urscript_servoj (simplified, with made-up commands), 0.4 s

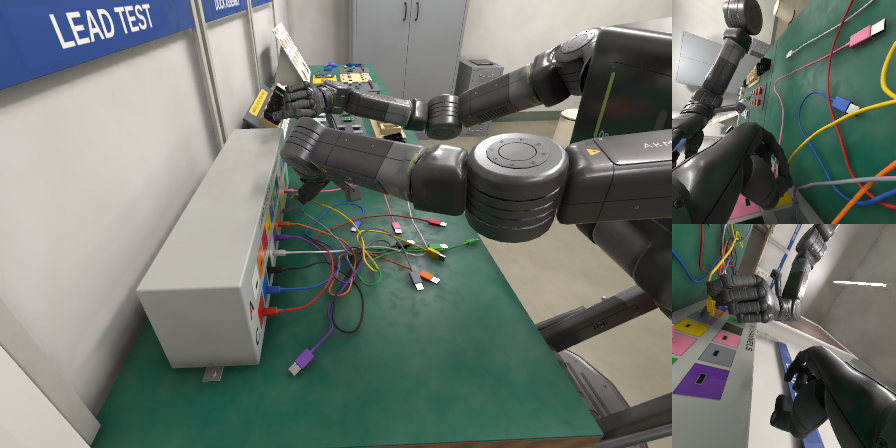R joints 54 38 -23 67 134 -56 -151, 680 -245 199, 91 42 -6, -38 87 32, 10, tips 17 29 107, 18 65 108, 6 44 74, -10 41 66, -22 39 59. L joints 86 -5 -83 38 116 -56 -103, 617 -153 45, 43 -28 -86, 54 84 0, 0, tips 18 -43 106, 19 -52 109, 7 -46 61, -10 -44 54, -23 -43 49. Torso joints 221. Base. Camera 569 512 431, -2 -83 -56, -100 4 -2
right: servoj([0.9348, 0.6634, -0.4070, 1.1655, 2.3473, -0.9857, -2.6348])
right: rq_move(228)
right: set_thumb([0.017, 0.029, 0.107])
right: set_index([0.018, 0.065, 0.108])
right: set_middle([0.006, 0.044, 0.074])
right: set_ring([-0.010, 0.041, 0.066])
right: set_little([-0.022, 0.039, 0.059])
left: servoj([1.5071, -0.0867, -1.4499, 0.6655, 2.0284, -0.9857, -1.8007])
left: rq_move(255)
left: set_thumb([0.018, -0.043, 0.106])
left: set_index([0.019, -0.052, 0.109])
left: set_middle([0.007, -0.046, 0.061])
left: set_ring([-0.010, -0.044, 0.054])
left: set_little([-0.023, -0.043, 0.049])
set_torso([0.221])
set_base([0.000, 0.000, 0.0000])

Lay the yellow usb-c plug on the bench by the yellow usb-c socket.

right: set_index([0.017, 0.065, 0.107])
right: set_middle([0.007, 0.043, 0.074])
right: set_little([-0.021, 0.039, 0.059])
left: servoj([1.5109, -0.0818, -1.4528, 0.6792, 2.0234, -0.9812, -1.7805])
left: set_thumb([0.020, -0.058, 0.096])
left: set_index([0.023, -0.035, 0.096])
left: set_ring([-0.011, -0.044, 0.055])
left: set_little([-0.022, -0.042, 0.050])
